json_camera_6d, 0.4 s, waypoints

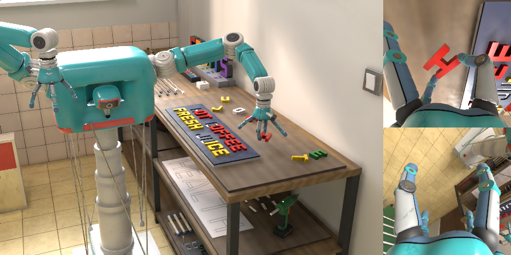R -470 -87 1523, 1 92 40, 94 -15 31, 126, tips 0 -73 123, 72 0 123, 0 72 123, -72 0 123. L 293 27 1863, 2 92 39, -42 36 -83, 55, tips 0 34 123, 98 0 106, 0 -35 124, -98 0 106. Base. Camera 844, -2 -92 -40
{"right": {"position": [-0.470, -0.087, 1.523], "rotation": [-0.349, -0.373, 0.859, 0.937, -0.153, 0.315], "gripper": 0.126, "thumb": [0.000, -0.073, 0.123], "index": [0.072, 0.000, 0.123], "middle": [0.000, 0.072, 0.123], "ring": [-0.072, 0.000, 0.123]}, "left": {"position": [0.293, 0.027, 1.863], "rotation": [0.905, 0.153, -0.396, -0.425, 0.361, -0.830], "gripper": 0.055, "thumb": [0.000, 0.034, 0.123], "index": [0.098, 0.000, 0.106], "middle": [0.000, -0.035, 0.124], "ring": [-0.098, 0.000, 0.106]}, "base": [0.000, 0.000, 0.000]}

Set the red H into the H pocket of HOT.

{"right": {"position": [-0.471, -0.088, 1.525], "rotation": [-0.349, -0.370, 0.861, 0.937, -0.153, 0.315], "gripper": 0.126, "thumb": [0.000, -0.073, 0.123], "index": [0.072, 0.000, 0.123], "middle": [0.000, 0.072, 0.123], "ring": [-0.072, 0.000, 0.123]}, "left": {"position": [0.293, 0.026, 1.864], "rotation": [0.905, 0.151, -0.397, -0.424, 0.360, -0.831], "gripper": 0.041, "thumb": [0.000, 0.025, 0.120], "index": [0.098, 0.000, 0.106], "middle": [0.000, -0.021, 0.120], "ring": [-0.099, 0.000, 0.106]}, "base": [-0.088, 0.000, 0.000]}
